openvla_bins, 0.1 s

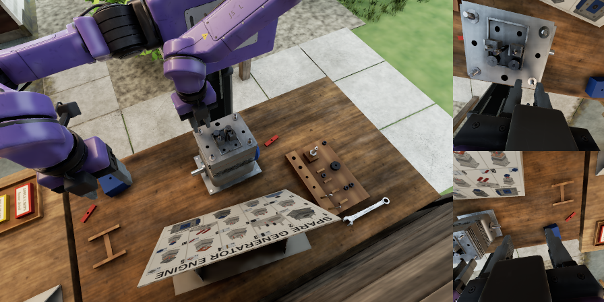R -236 66 442, 4 46 89, -91 39 -16, 60. L -71 -74 607, 4 46 89, -90 40 -17, 25. Base. Camera 1539, -4 -46 -89

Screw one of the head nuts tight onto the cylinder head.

128 128 128 128 128 128 164 143 118 126 128 128 128 69 128 128 128
